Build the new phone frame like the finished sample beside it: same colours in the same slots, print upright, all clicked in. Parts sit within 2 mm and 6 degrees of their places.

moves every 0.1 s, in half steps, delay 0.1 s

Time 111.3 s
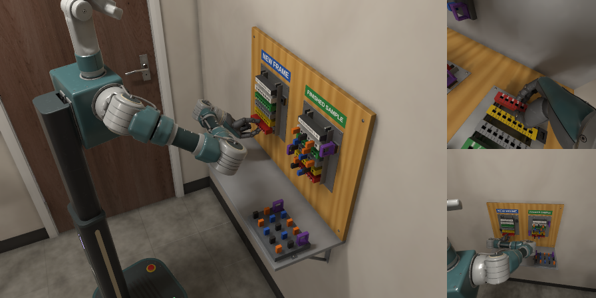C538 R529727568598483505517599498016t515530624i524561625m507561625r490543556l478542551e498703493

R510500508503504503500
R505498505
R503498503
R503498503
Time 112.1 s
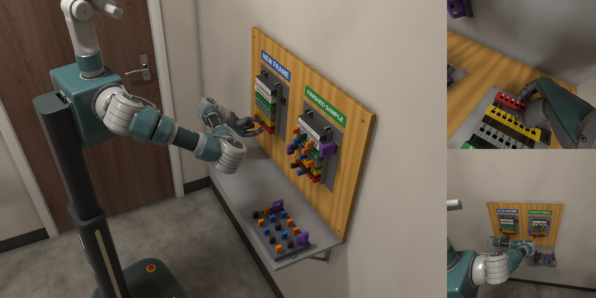C538 R532727570599485503515599499016t515530624i524561625m507561625r490543556l478542551e498703494

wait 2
R500496502t502522493i498488496m499489495r500500501l501499501
R502496501t504537483i497480491m499481490r500500502l501499502
Rt506545475i496475488m498477487r500500501l501500501
Rt506545475
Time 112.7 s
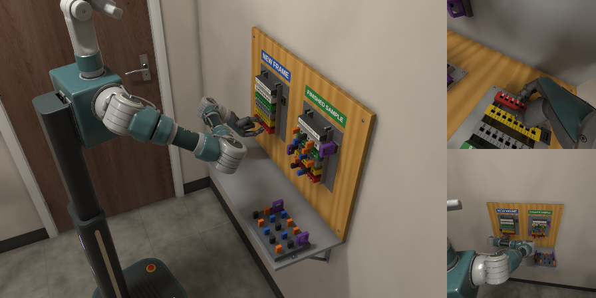C538 R532727570599485503515599500014t516531624i525560625m511560625r490542557l478541552e498703494

R502496500t505546474m494477487r500501499l500501499
R504498501
R507498504
R512496505
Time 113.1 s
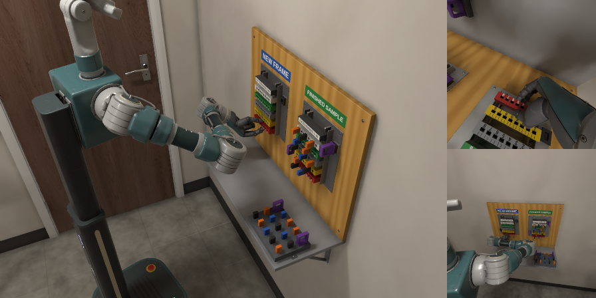C538 R533727569599485503515599499013t515531624i522560625m506560625r490543557l478542551e498703494

R516496506
R520496506
R524496507
R527496508
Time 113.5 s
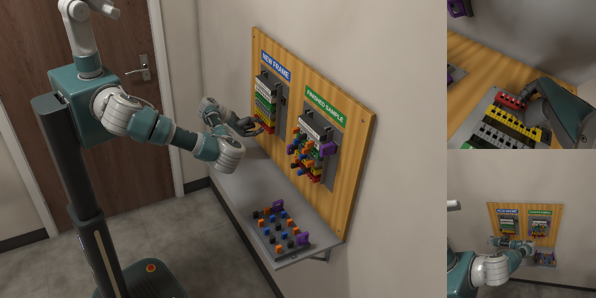C538 R533727570599485503515599499013t515531624i522559625m506559624r490543556l478542551e498703495

R529494508
R529494508
hold
hold
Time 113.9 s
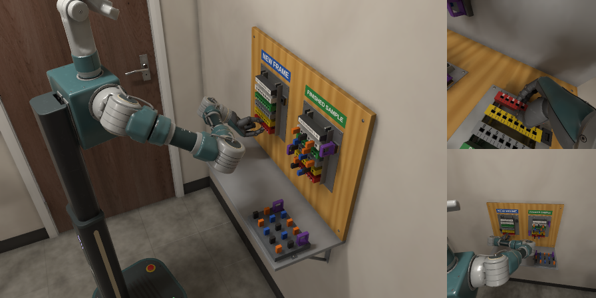C538 R533727570599486503514599499013t515531624i522559624m506559624r490543556l478542551e498703495

hold
R515494505
R505496503
R498496500
R492496500
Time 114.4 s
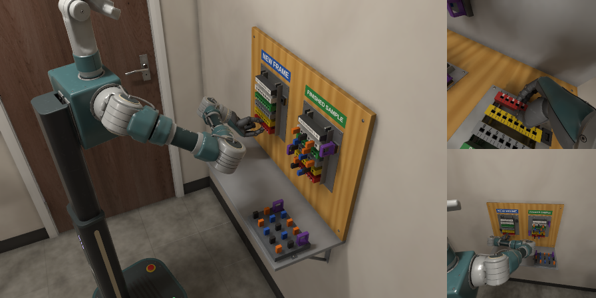C538 R533727570599486503515599499013t515531624i522559624m506559624r490543556l478542551e498703495

hold
R494498501
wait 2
R496498501t503526490i499488495m499488494
Rt501500500i500499500m500499500
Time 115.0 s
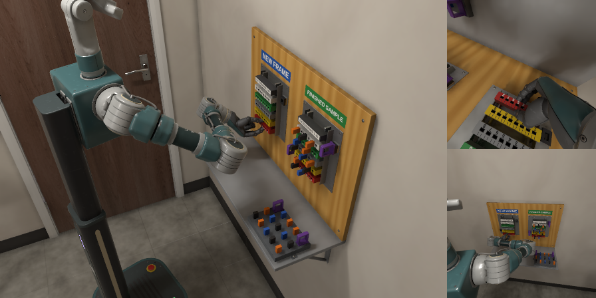C538 R533727570599485503515599499014t515531624i522559624m506559624r490543556l478542551e498703494

R496500501t500499500i500501500m500501500
R496502501t500499500i500501500m500501500
R487500497t500498500i500502500m500502500
R475500491t500498500i500503500m500503500
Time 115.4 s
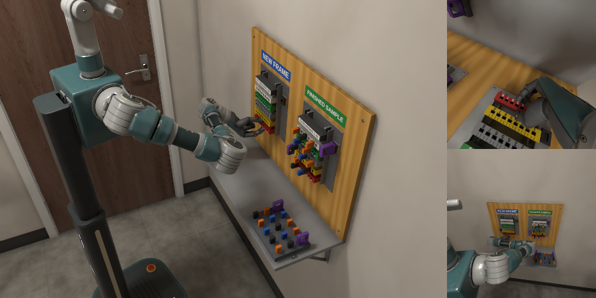C538 R532727569599485503515599500018t515528624i522562625m506561625r490543556l478542551e498703494

R466500488t500496500i500505500m500504500r500498503l501498502
R464500488i501503500m500504500r500499504l500499503
R480500493t500499500i501502500r500498506l501498505
Rt500501500r500499503l500499504
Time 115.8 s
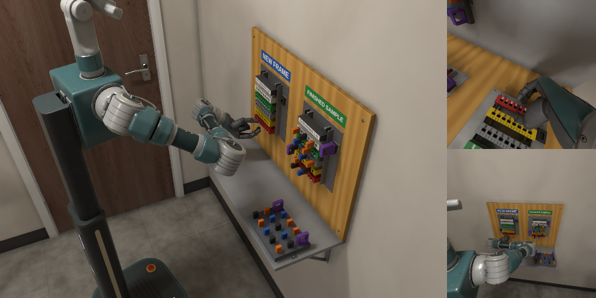C538 R527727567599485503515599500025t515525624i523566625m506566625r490542560l478541554e497704493

Rr500500502
Rr500500502l500500502
Ri500501501
Rt500497501i500507502m500497498
Rt500485502i498519503m499484486r500499501
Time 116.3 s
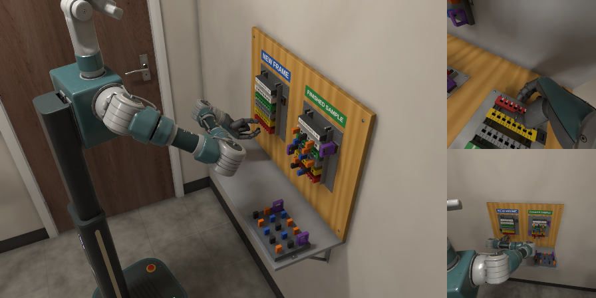C538 R527728567599485503515599499025t515526624i523566625m506566625r490541564l478540558e497704493

Rt500472501i496530500m499479470r500499501l501500501
Rt500467498i495531497m500482459r500500502
Rt501476497i494520496m501493466
Ri495509497m501498483r500500501l500499501
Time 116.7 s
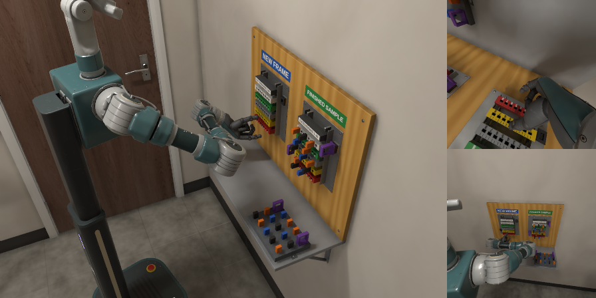C538 R527728567599485503515599499055t515500626i520597627m505545594r490540565l479540559e497704493

Rm500499494
Rm500500497
hold
hold
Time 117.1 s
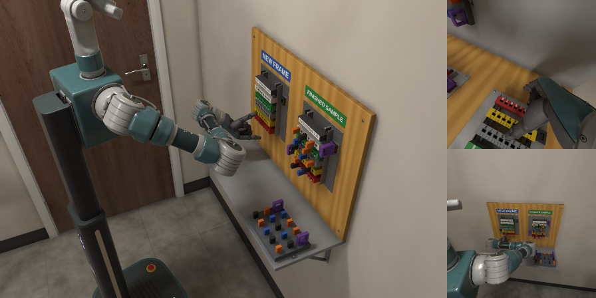C538 R527727567599485503515599499069t516488623i515603625m506543575r490540566l478539560e497704493

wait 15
R496498499504502501500t499508501i500496501
R494498499511506502500t499514501i500490501
R493498496517510504500t500515501i500489500
R492500494524514505500t500512500
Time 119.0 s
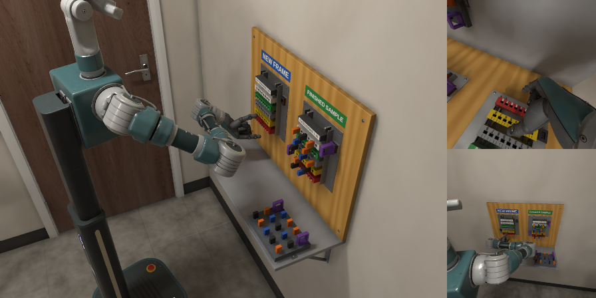C538 R527727567599486499514599504055t515499624i515594627m506543574r490540566l478539560e497705493

R491502488528518506500t500512500i500492499e494510491
R490504482532520507500t500512500i500489500e495508487
R492504477532520507500t500505500i500488500e493510479
R493508473532520507500t500503500i500495500
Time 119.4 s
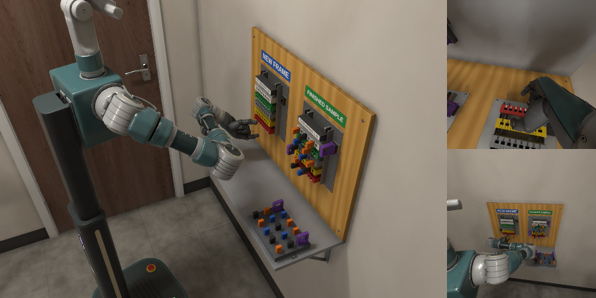C538 R525729562598494482511596526033t515514624i515580625m506543574r490540566l478539560e495708491

R497508470532520507500t500502500i500497500
R498508466532520507500
R497510464530522507500i500496500
R499510461530522507500t501512498i501486498m500500497r500500498l500501498
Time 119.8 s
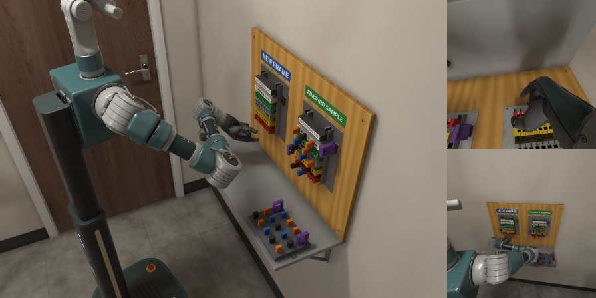C538 R525731556595504469511589545030t515515624i515578625m506543574r490540566l478539560e493710485

R499510461532522507500t500503500i500497500m500501500r500500499l501500500
R502510456532522507500t500499500i500504500m500500501r500500501
R501512454530522507500r500500501l500500501
R503512454530522507500
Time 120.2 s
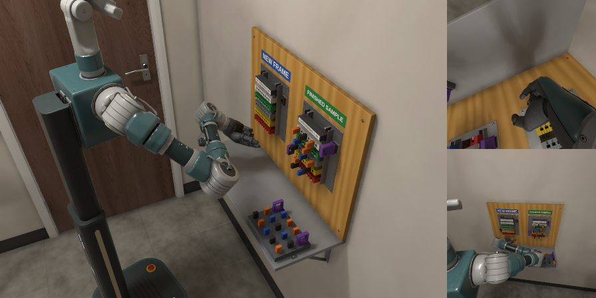C538 R526734546588518456516577562025t515519624i515575625m506544574r490540566l479539559e491711476

R503510454530522507500
R505510452530522507500
R507510451530522507500
R507510451529522508500
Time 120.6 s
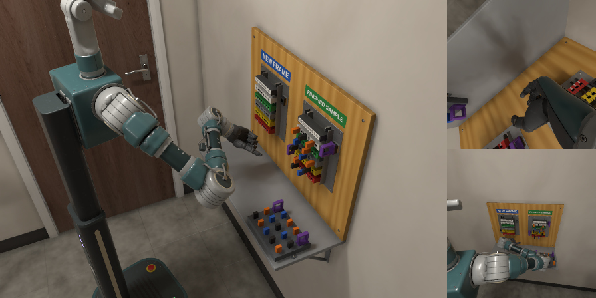C538 R527738534577536448524560576028t515517624i515577625m506543575r490540566l478539560e486710462

R507510453529522508500
R509508453530524507500
R511508452530524507500
R509508453529524510500
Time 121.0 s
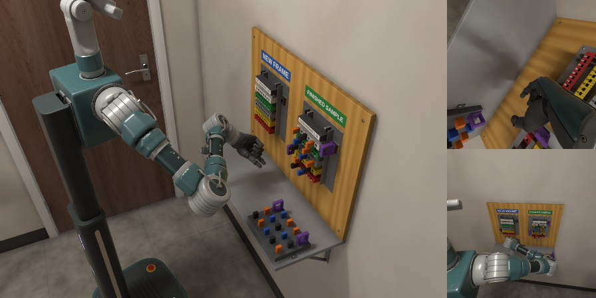C538 R529740525567550445533546582028t515517624i515577625m506543575r490540566l478539560e484707453

R509506453529524510500
R512506454529524508500
R512506456529524508500
R513506458529524510500
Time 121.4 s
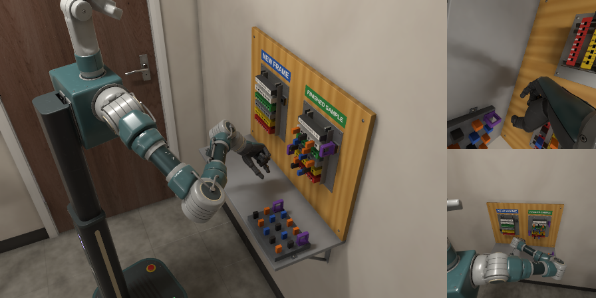C538 R531742515554566447545531584028t515517624i515577625m506543575r490540566l478539560e480699442

R513504460529524510500e492438457
R514504462529524510500
R514504464529524510500
R514504466527524510500
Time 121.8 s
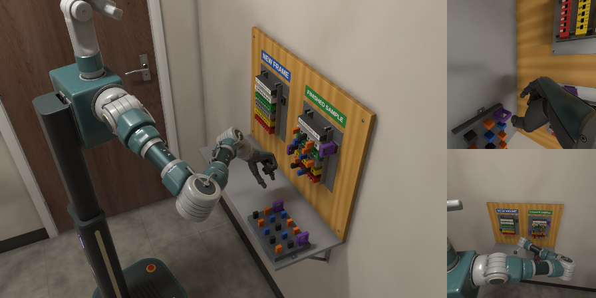C538 R534744507540580455558516580028t515517624i515577625m506543575r490540566l478539560e478687433

R513504468527524510500
R513504470527526510500
R514504472527526510500
R512504474527524510500
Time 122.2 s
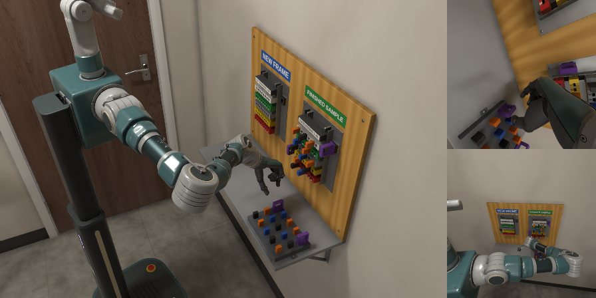C538 R537746500525591466571506570028t515517624i515577625m506543575r490540566l478539560e477674428

R513504476528524512500
R511506479528526512500
R510508483528526512500
R509508486526524512500
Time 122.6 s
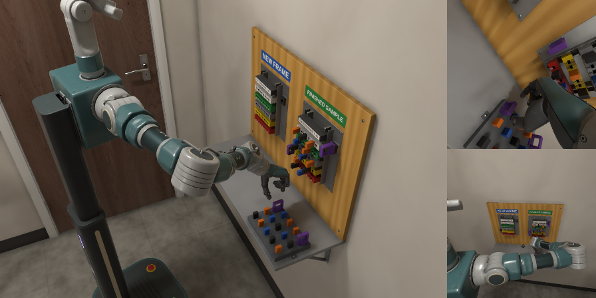C538 R540748496512598482583500556028t515517624i515577625m506543575r490540566l478539560e478660428

R510508489523522511500
R506508492518520508500
R503506495514514507500
R500504498510510506500
